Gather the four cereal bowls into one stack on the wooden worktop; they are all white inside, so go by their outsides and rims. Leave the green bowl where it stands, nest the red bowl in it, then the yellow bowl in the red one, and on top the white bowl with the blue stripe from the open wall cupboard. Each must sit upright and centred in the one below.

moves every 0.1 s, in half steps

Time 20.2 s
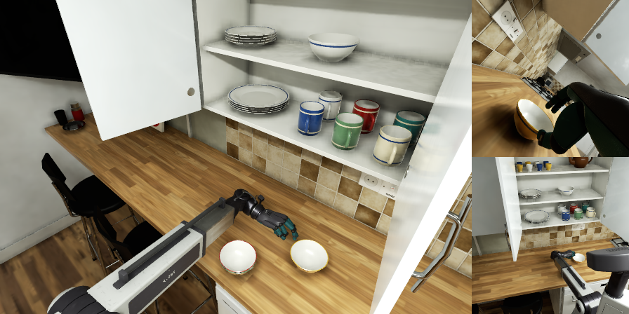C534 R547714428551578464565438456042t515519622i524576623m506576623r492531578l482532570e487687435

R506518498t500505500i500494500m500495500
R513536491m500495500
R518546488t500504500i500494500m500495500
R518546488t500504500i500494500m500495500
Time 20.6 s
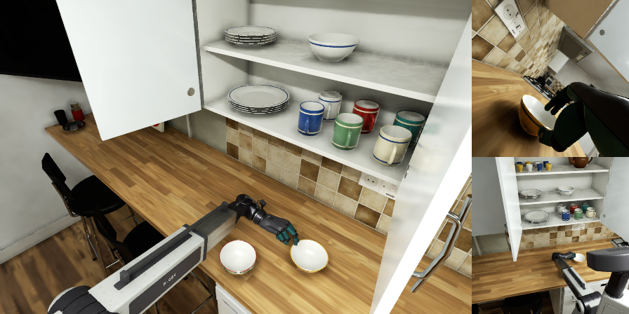C534 R550720426551578464564437456032t515524622i524570623m506571623r492531578l482532570e489693434

R515538490t500504500i500494500m500495500
R510526493t500504500i500494499m500495500
R505512497t500504500i500494499m500495500
Rt500504500i500495499m500495500
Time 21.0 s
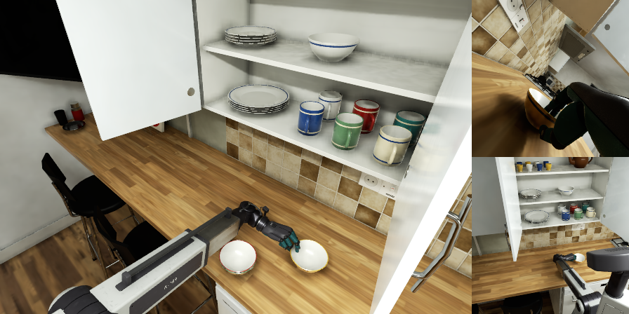C534 R552726424551578464564437456020t515528622i524562622m506565623r492531578l482532570e492698432

Rt500505500i500498500m500495500
R499500503t500505500m500495500
Rt500505500i500499500m500495500
Rt500505500i500497499m500495500
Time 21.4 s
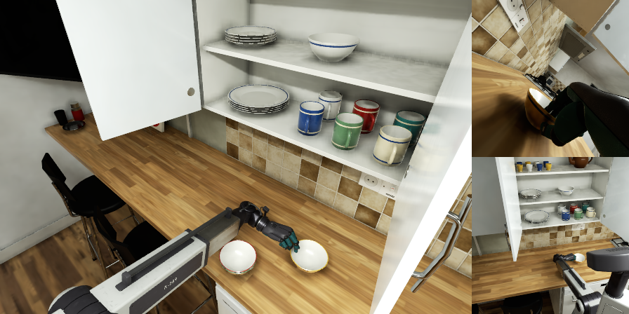C534 R552726425551578464564438456011t515534622i524560622m506559623r492531578l482532570e492698433

Rt500505500i500495499m500495500
Rt500505500m500495500
Rt500505500i500502501m500499500
Rt500501500i499500500m500498499
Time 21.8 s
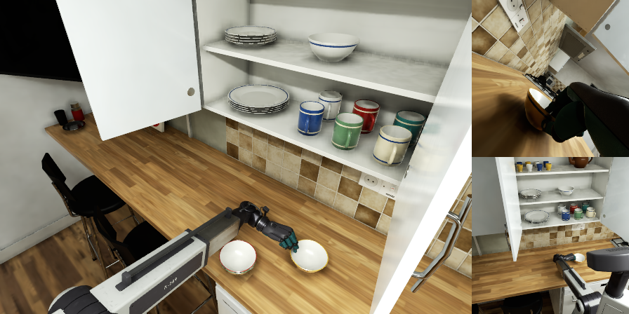C534 R552726424551578464564438456002t515538622i524556622m506555624r492531578l482532570e492698433

Rt502517492i498491497m499490495r500499498l501500499
Rt504532481i496481493m498481489r500499496l501499497
Rt507541470i495477489m497475484l502499496
Rr500499496l502499496
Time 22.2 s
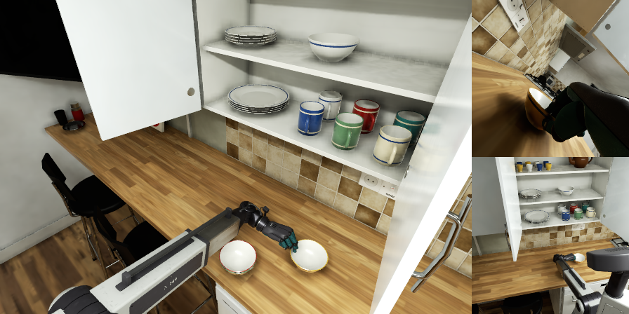C534 R552727425551578464565438456000t515541621i524553621m506553623r492531575l483531567e492698432

Rt508541470i494479489m497475484r500499496l502500496
Ri495478489r500499496l501499496
Rr500499496l501499496
Rr500499496l500499496
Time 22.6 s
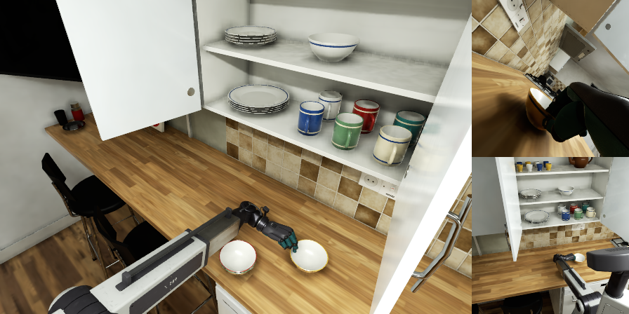C534 R552727425551578464565438456000t515541621i523554621m506553623r492529571l484530562e492698432

Rr500499496
Rr500499496
Rr500499496l500501499
hold
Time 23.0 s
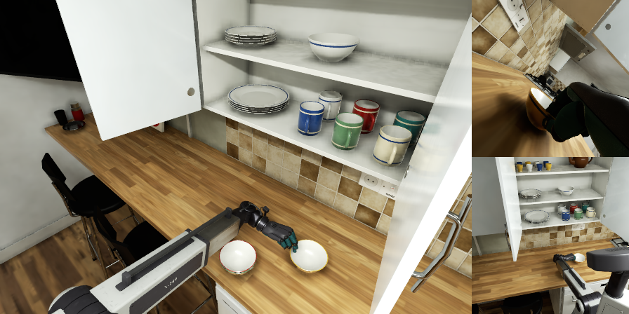C534 R552727425551578464565438456000t515541621i523554621m506553623r492528567l483530559e492698432

R498498501499500498500
Rr500500497l501501499
R498498501
hold
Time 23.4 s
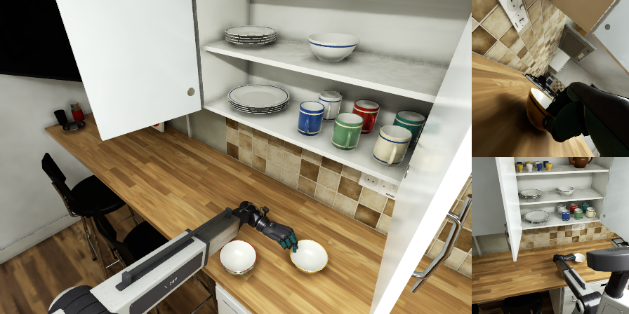C534 R552726424551578464564437456000t516541621i523554621m506553623r492528565l483531557e492698432

hold
R497476502
R492452503
R472434502498500497500
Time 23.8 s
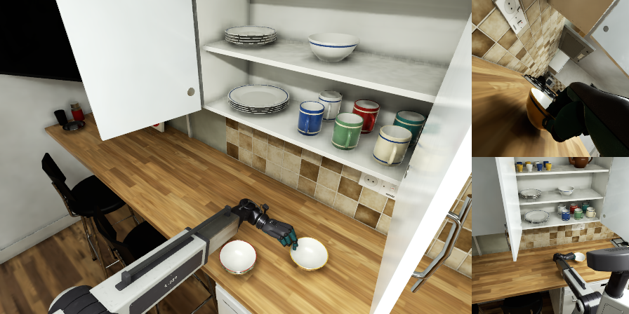C534 R551721425551578464565438456000t516541621i523554621m506553623r493528565l484531557e491694432

R451426502497500495500
R426436502497500495500
R408452500497500495500
R398462499497500495500
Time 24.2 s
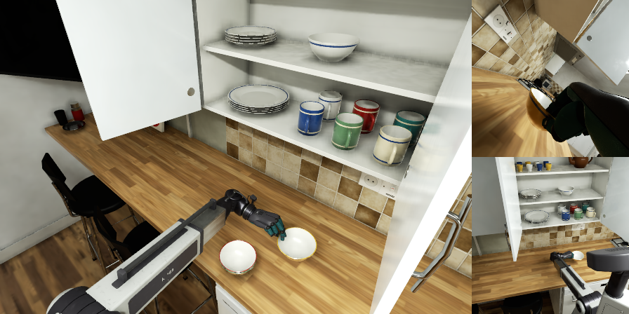C534 R536708424554576463563435457000t516541621i523554621m506552623r493528565l484531557e477684431

R395470499
R395476499
R394478497497502499500
R394480497
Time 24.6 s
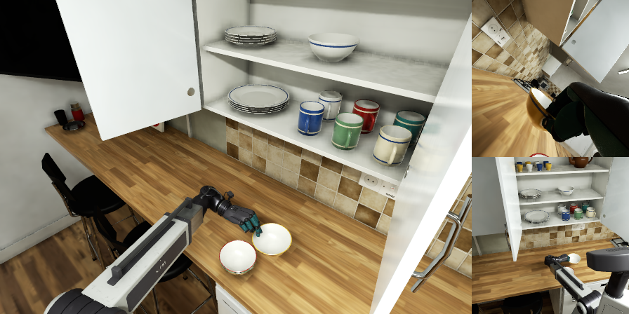C534 R513702423555575463562434458000t516541621i523554621m506552623r493528565l484531557e457679428

R394484497499500498500
R396488496
R405494495498500501500t506541471r499501498
R430508497
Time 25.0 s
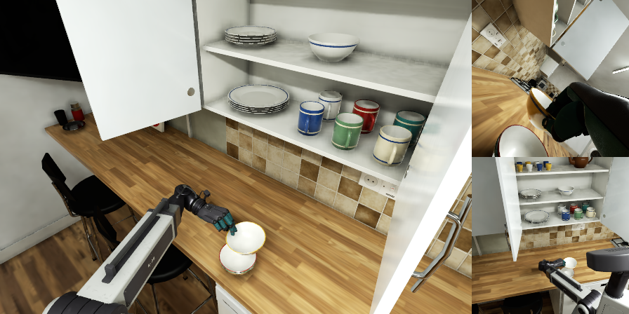C534 R491699422556574463562433459000t516541621i523554621m506552623r492528564l484531557e438677425

R458520499
R481516501
hold
hold
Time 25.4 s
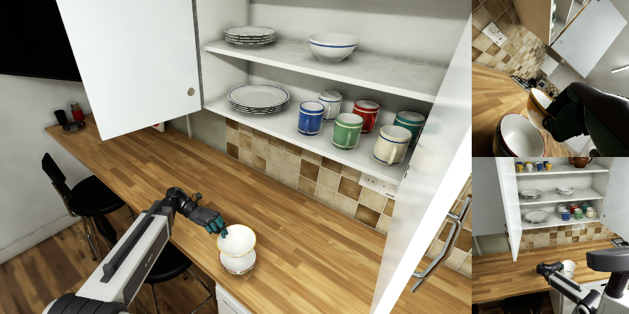C534 R485702421555575463562433459000t515541621i523554621m506552623r492528564l483531556e433679424

hold
hold
hold
R502500503499500498500
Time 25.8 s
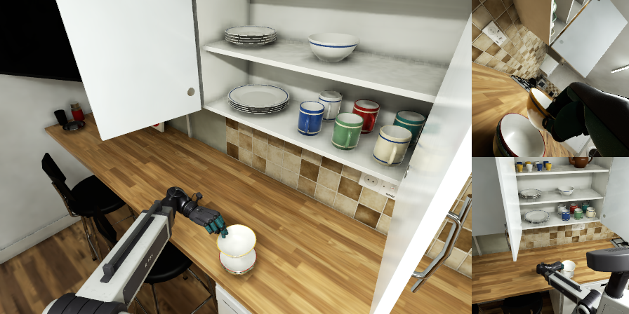C534 R485702421555575463562434459000t515541621i523554621m506552623r492528564l483531556e433679424

hold
R501500502
hold
hold
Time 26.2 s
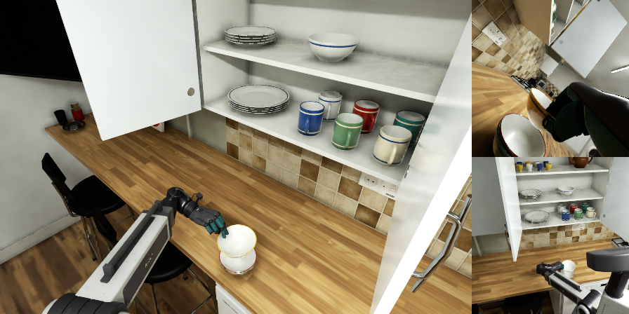C534 R486702421555574463562433459000t515541621i523554621m506552623r492528564l483531556e434679425

R502518506499498506500
R503540508501496512500
R506554508502498513500
R503556508501498512500
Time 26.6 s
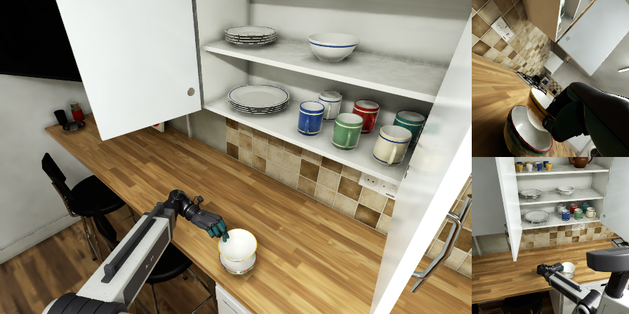C534 R486710422551578464567438459000t515541621i523554621m506552623r492528564l483531556e435683425

R502546506
R499532503i495479490m497475483l500500501
R498516501
hold
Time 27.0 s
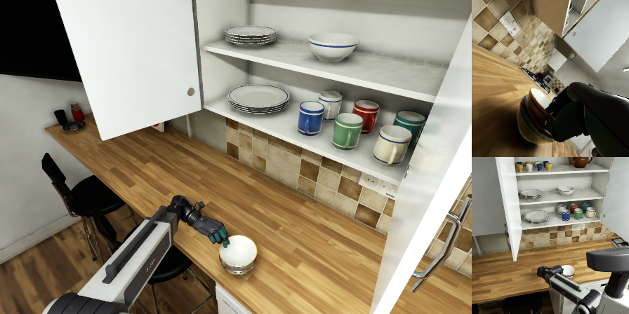C534 R486717423549580464569440460000t516541621i524554621m506552623r492528564l483531556e435688425

hold
hold
R501502502500500500500t502523488i497490496m498487492r500500499
R501504502t500501500i500501500m499500500r501500500l501500500
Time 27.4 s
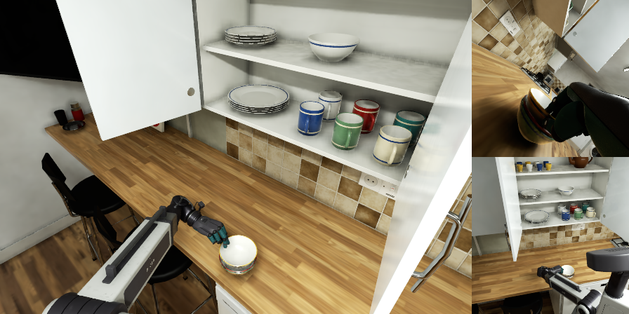C534 R486718423548580465569440460000t516541621i525554621m507552623r492529564l483531557e435688425

Rt500499500m499501500r499500500l501500500
Rr499500500l499500500
Rt499499500i499499500m500500499l499500500
R501500502t499498500m500500499
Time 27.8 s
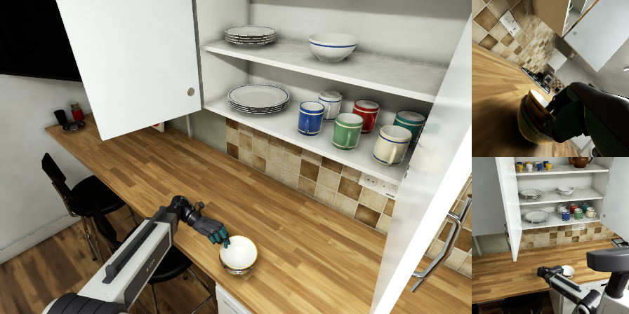C534 R486718423549580465569440459001t516540621i525557622m507555624r491528564l482531556e435688425

Rt499494500i499503501m500504499l501500501
R499498503t499491500i500507501m500508499r500501505l501500507
R498496504t499486501i500511502m500510500l501500506
R498496504t499482501i499510501m500511501l500501507
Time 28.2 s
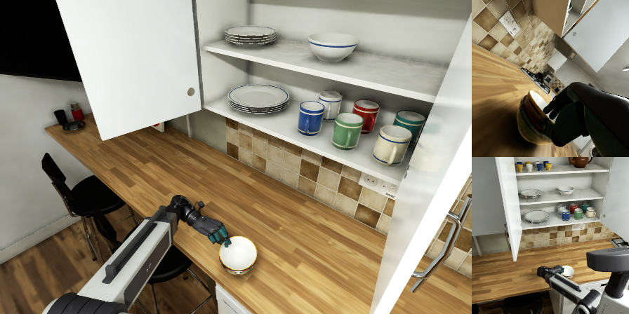C534 R486717423549580465569440460014t516534621i525564623m507562622r492529569l482531561e435688425

R498496504t499479501i499510500m500510501r500502507l500500506
R493494505t500487500i500509500m500511500r500502507l500500506
R485488506502498499500t500497500i500507499r500502506l500500505
R479484505504496499500t500502500i500503499l500501504
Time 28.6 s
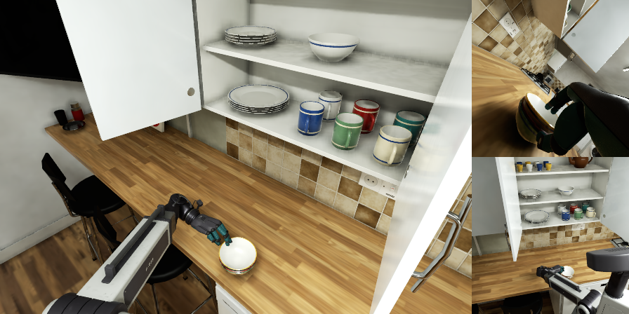C534 R484715424549580465569440460044t515516622i524575624m507575623r492531576l482531567e433686425

R478484503506496498500t500503500l500501503
R479486505505496497500r500500501
R486492505
hold
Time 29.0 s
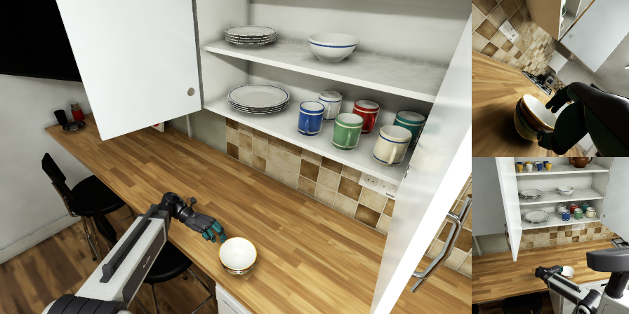C534 R480712424551580470569440460043t515518622i524576623m507576623r492532578l482532570e429684424

hold
R501474504
R500446510500498500500
R503424515499494498500
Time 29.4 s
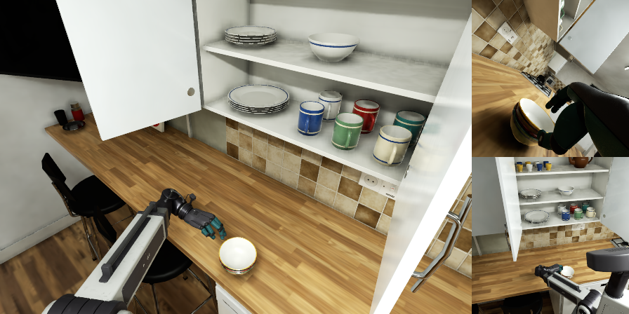C534 R479706425551580470570441460043t515519622i524576623m507576623r492532578l482532570e429679424

R509408520498492497500
R516402523497492495500
R523400523498490494500
R526400524498488494500
